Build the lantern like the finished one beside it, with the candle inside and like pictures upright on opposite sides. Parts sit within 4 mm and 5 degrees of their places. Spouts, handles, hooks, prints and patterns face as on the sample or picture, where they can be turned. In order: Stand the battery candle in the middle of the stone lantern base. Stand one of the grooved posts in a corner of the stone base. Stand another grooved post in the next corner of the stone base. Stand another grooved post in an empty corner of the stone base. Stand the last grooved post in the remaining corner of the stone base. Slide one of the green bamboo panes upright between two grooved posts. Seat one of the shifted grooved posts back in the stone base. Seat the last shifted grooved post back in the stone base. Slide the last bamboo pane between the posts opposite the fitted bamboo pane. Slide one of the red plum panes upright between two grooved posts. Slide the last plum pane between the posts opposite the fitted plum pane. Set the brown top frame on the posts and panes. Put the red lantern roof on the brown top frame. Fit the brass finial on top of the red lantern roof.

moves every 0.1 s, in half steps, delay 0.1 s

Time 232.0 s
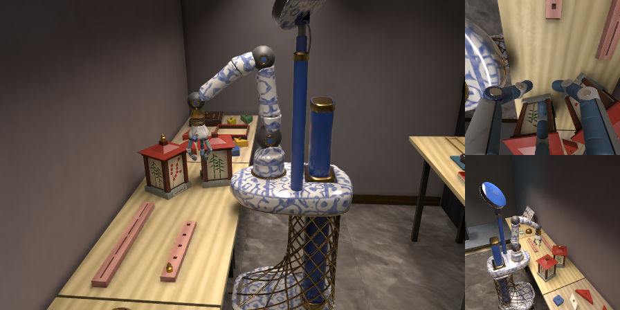C522 R458663644501600501419501559038t500473647i523513647m476513647e528558646

R481530399498502503500
R481530399
R481530399497500501500
R479532397
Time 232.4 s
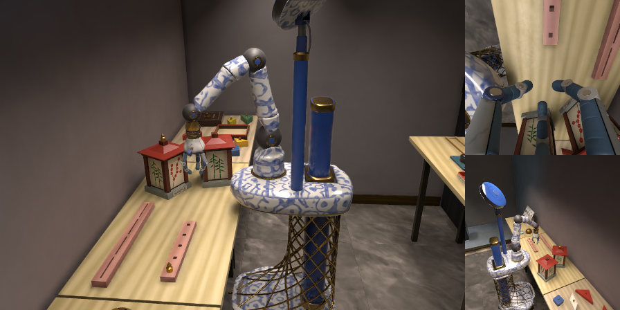C522 R454669622500600501420500560038t500473647i523513647m476513647e518560643

R481532399
R481530399
R480530400
R478530399
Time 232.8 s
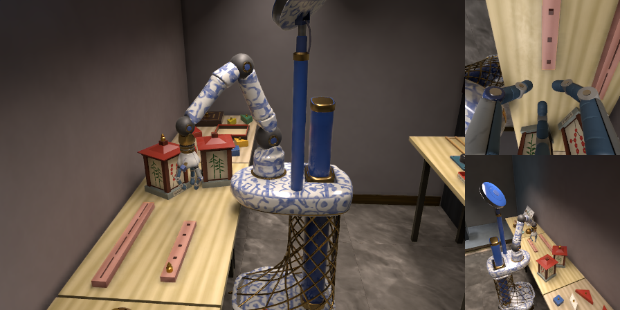C522 R449676600501600501420500560038t500473647i523513647m476513647e506564635

R480532400499500502500
R481532399
R479532397
R478530399
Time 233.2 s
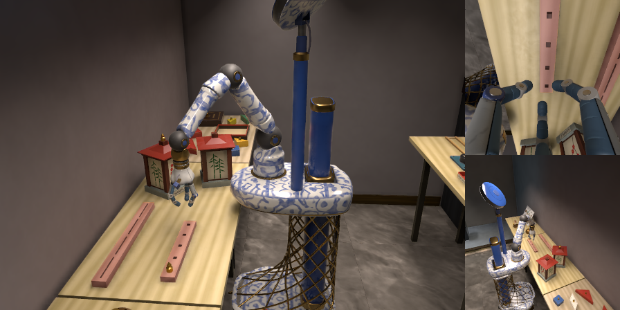C522 R445683578500600501420500560038t500473647i523513647m476513647e495571624

R480530400
R480532400
R480534400
R480534400
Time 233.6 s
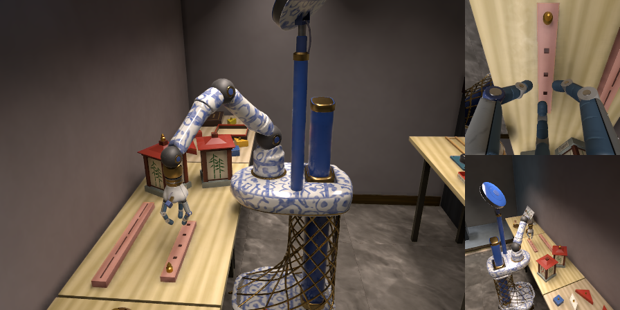C522 R441689556500600501420500560038t500473647i523513647m476513647e487582610

R479536402
R480540407
R482544419
R485546432
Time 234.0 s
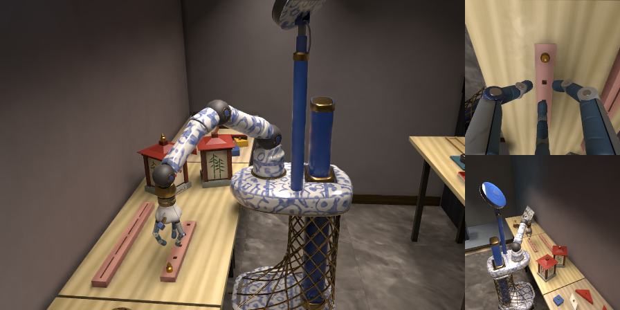C522 R437697535500600501420500560038t500473647i523513647m476513647e482599596

R489544459
R493540481
R496526495
R498514499499500502500
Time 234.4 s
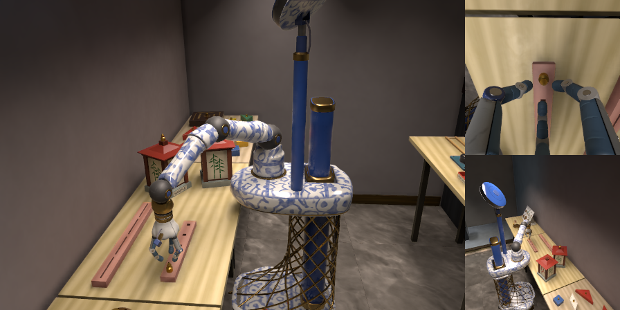C522 R435706527500600501420500560038t500473647i523513647m476513647e480612588

hold
hold
hold
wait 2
R496514502
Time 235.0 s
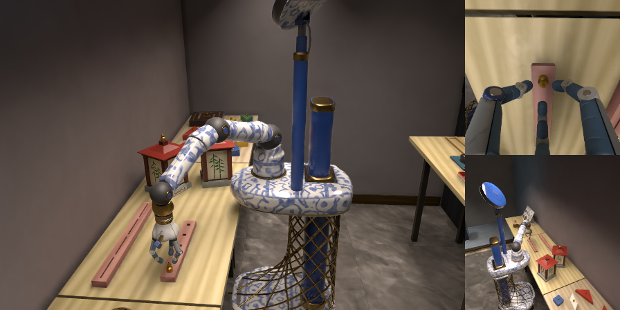C522 R435707527499600500420499560038t500473647i523513647m476513647e480613588

R494528501500502500500
R494536501
R497534501
R500532500
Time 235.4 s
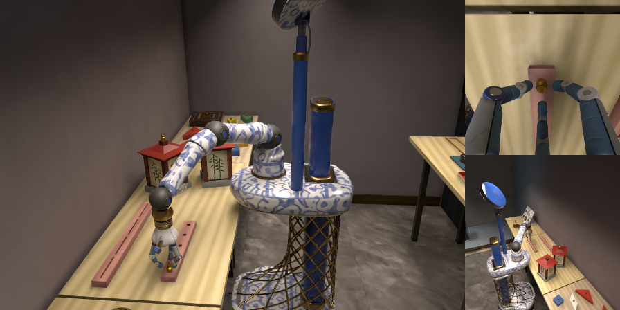C522 R434713528499600500420499560038t500473647i523513647m476513647e479617587

R500524500
R500514500
hold
hold
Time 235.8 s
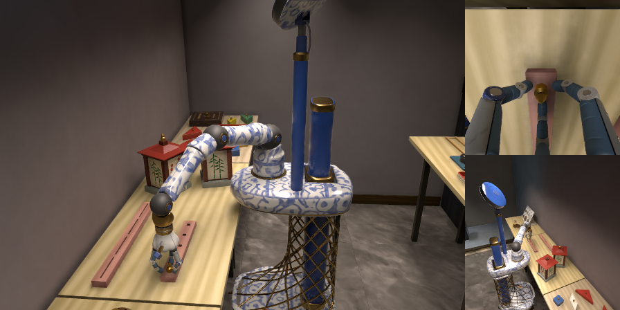C522 R434717527499600500420499560038t500473647i523513647m476513647e479620586

Rt500503500i497498500m503499500
Rt500509500i492495500m508496500
Rt500512500i489493500m511494500
Rt500512500i489494500m511494500
Rt500503499i496498498m504498498
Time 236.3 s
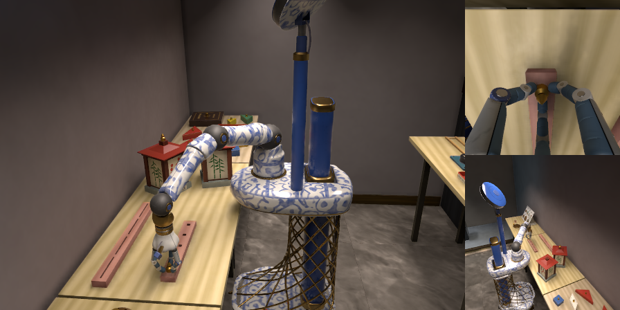C522 R434717527499600500420499560021t500481647i515509647m484510647e479620586

Rt500508494i489494492m511493492
Rt500515490i481488485m519488486
Rt500518490i478487485m522487485
Rm521488486
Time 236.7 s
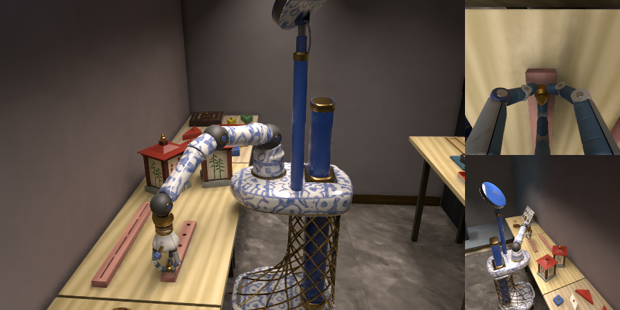C522 R434717527499600500420499560017t500482646i513508645m485508646e479620586

Ri480488487
hold
Rm520488487
hold
R501494503
R501476503
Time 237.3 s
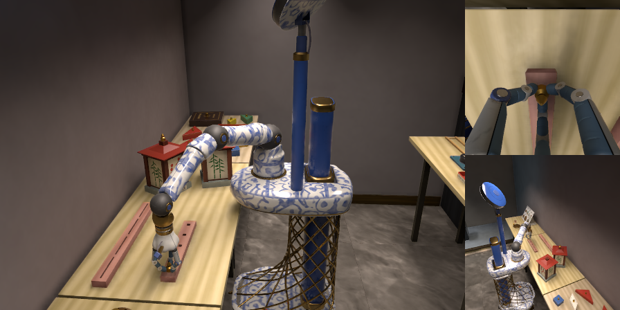C522 R434717527499600500420499560017t500483646i513508645m486508645e479620586

R501456506
R503440524
R504434548501498498500e500426543
R506442574501496498500
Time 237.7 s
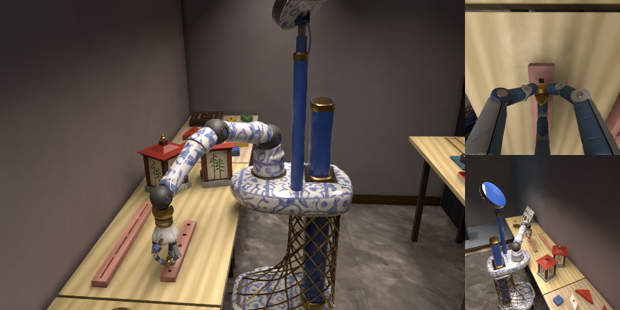C522 R435709530499600500420499560017t500483646i513508645m486508645e480612589

R509452592500496500500
R510458600500496500500
R512460601501496498500
R511464603
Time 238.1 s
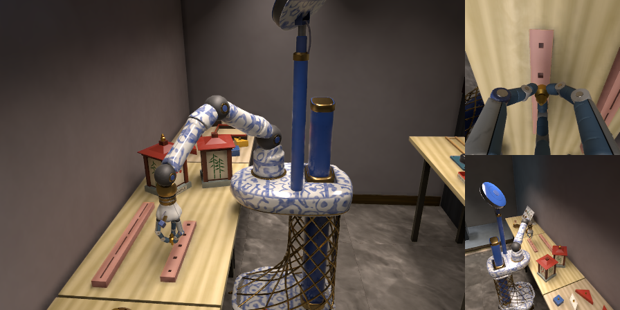C522 R436698548499600499419499558017t500483646i513508645m486508645e481594602

R511466603501496498500
R509466602501496498500
R509464602501496498500
R511464603501496498500
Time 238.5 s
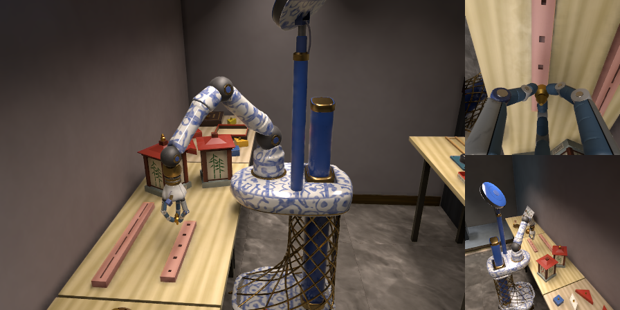C522 R439691570499600499417500556017t500483646i513508645m486508645e486580616

R509466602501496498500
R509466602501496498500
R509466602501496498500
R509464602503496499500i481487487m520487487
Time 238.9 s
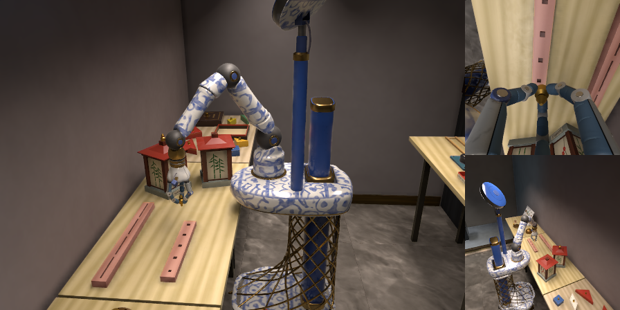C522 R441683592499600499415500553017t500483646i513508645m486508645e494570630

R509464602503496499500
R509466602501496498500
R509466602501496498500
R509466602501496498500
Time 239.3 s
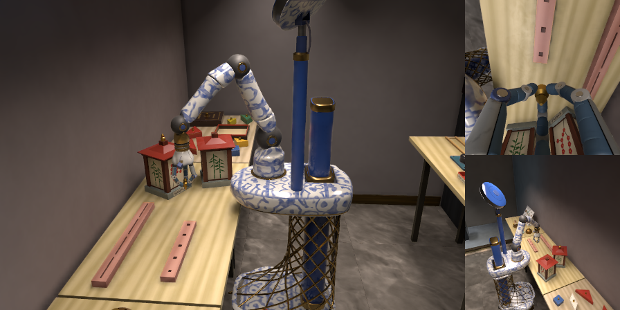C522 R443676614500600499414500551017t500483646i513507645m486508645e504564640

R512466601501496498500
R513466600501496498500
R516466599
R518466600502496501500
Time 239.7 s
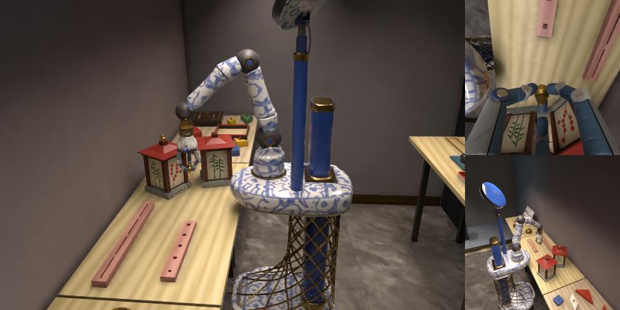C522 R446669636500600499412501548017t500483646i513507645m486508645e513561646

R519464601502496501500
R520464600501496498500
R521466598501496498500
R524466598503496499500
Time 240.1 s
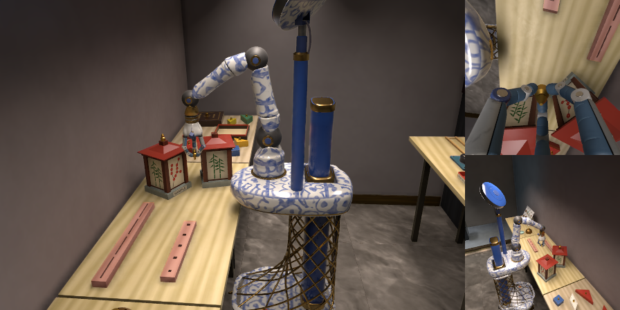C522 R451661658500600499411500545017t500483646i513507645m486508645e522559648

R528466600503496499500t500518490m519486487
R530466599501496498500
R529466598501496498500
R531466597503496499500
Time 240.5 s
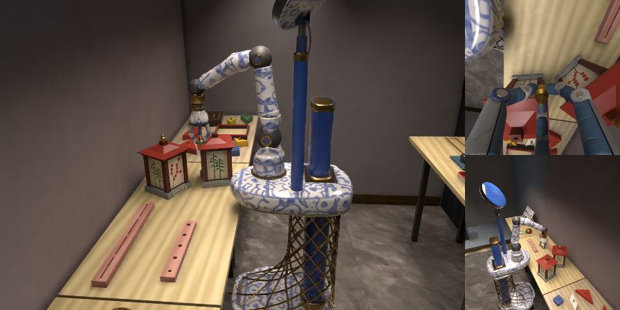C522 R457654679500600499410501543017t500483646i513507645m485508645e526559650

R533468599503496499500
R534470597501496498500
R533474599500496500500
R530484592500496500500
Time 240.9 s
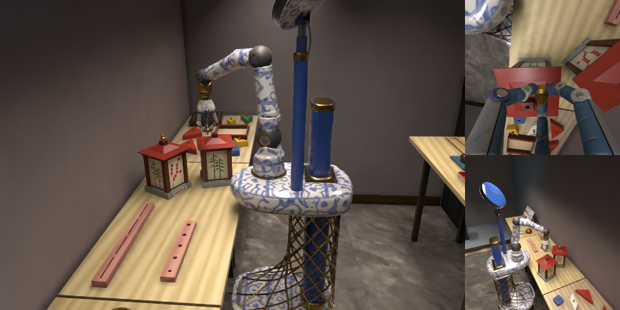C522 R465647700500600499408501540017t500483646i513507645m485508645e525559653

R528496578
R517512550503498499500
R509524523i482487488
R503520507
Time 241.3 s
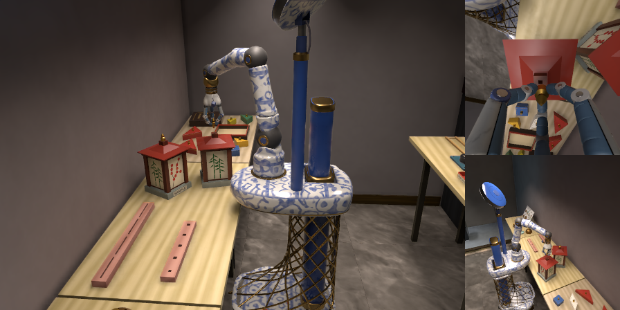C522 R471646716500600499407501538017t500483646i513507645m485508645e521560658

R501510503
R499504502
hold
hold
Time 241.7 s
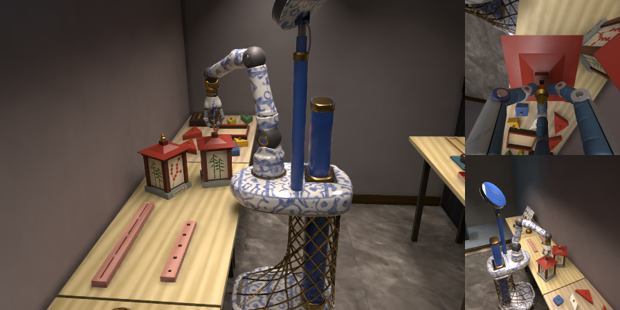C522 R471649717500600499407501538017t500483646i513507645m485508645e520560658

hold
hold
R500504500498500499500
R501512498498500496500
R500516500
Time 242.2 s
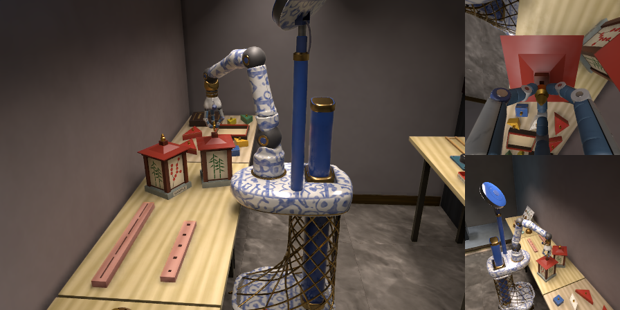C522 R471650717501600499407502538017t500483646i513507645m485508645e519560659

R500516500
R501516498
R500516500
R500516500
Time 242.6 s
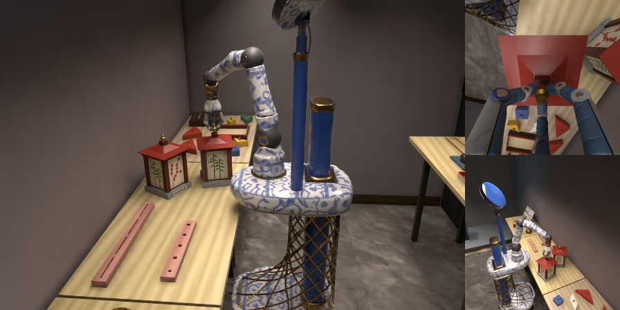C522 R471654717502600499407502538017t500483646i513507645m485508645e518561660

R500518500
R500514500
hold
hold
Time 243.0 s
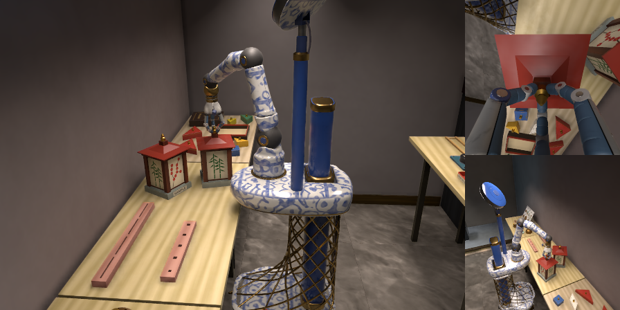C522 R471656717502600499407502537017t500483645i513507645m485508645e517561660

hold
R501510498
R501518498i483486488
hold
R500514500t500517491i479488486m521488487
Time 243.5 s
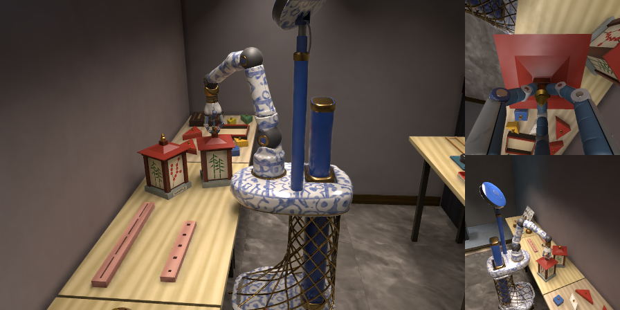C522 R471657717502600499407502537017t500483645i513507645m486508645e517561660

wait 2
R500508500
R500502500t500513494i484491491m516491491
Rt500505498i494497497m506497497
Rt500499500i501500500m499500500
Rt500499500i501500500m499500500
Rt500498500i501501500m499500500
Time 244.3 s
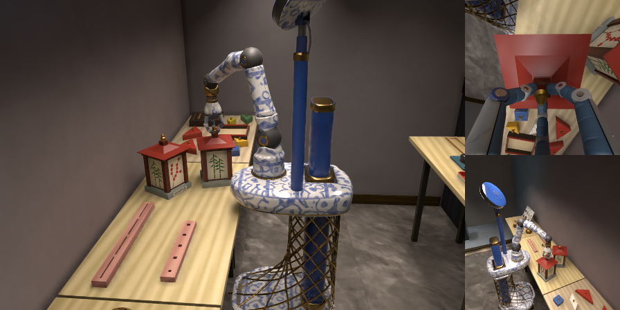C522 R471657717502600499407502537020t500481645i515508645m484509645e517561660

Rt500498500i501501500m499501500
Ri502501500
Rm499501500
Rt500499500
hold
Rt500498500i502501501
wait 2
R500482500t500497500i506503501m497501500
R500462500t500491501i514508502m491505501
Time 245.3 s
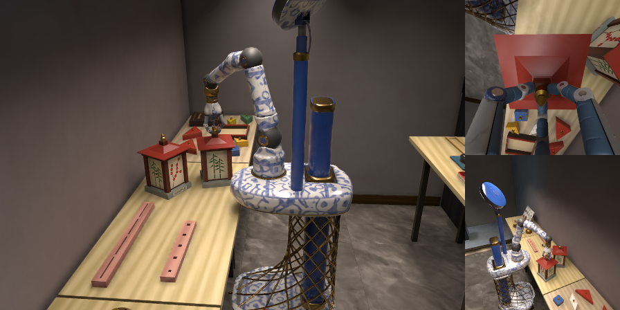C522 R471657717502600498407502538024t500478645i516509645m483510645e517561660

R500448500t500485501i516510501m486508501
R501444498t500488501i512507501
R503442495m492505500
R507444490
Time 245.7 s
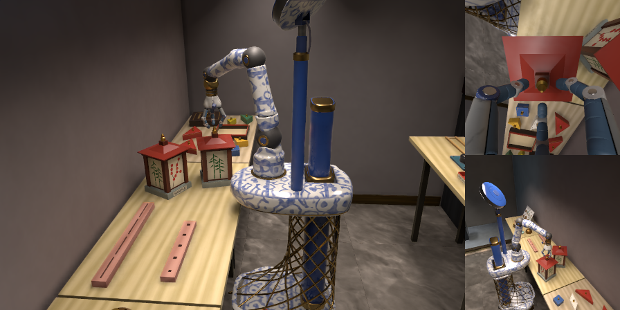C522 R471647717502600499407502538053t500465646i531518646m471516646e520560658

R512458486m498501500
R513474484
R508486491
R505494496
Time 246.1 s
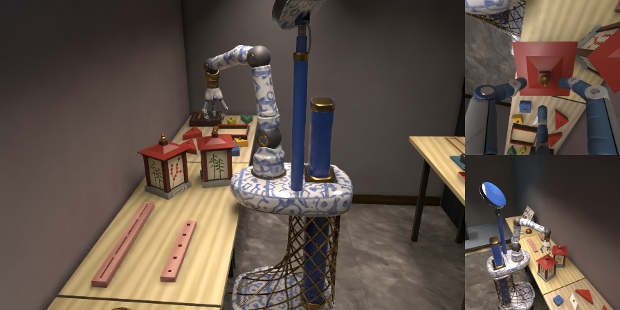C522 R474638714502600499407502538059t500463646i533518647m467519646e525559655

hold
hold
hold
hold
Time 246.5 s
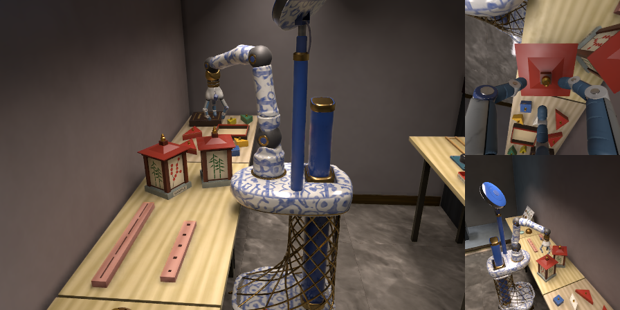C522 R474637714502600499407502538059t500463646i533518647m467519646e526559655

hold
hold
hold
hold
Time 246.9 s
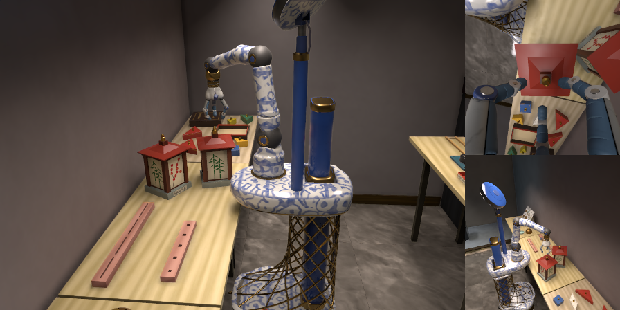C522 R474637714502600499407503538059t500463646i533518647m467519646e526559655

hold
hold
hold
hold
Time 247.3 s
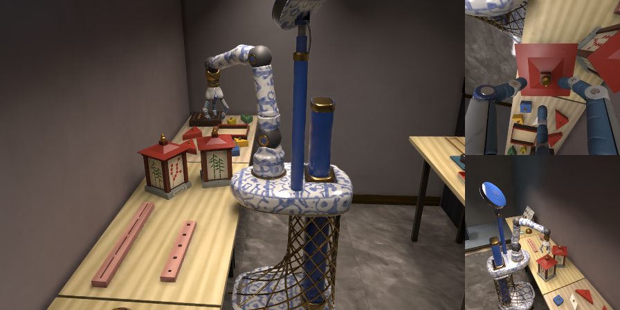C522 R474637714502600499407503538059t500463646i533518647m467519646e526559655

done
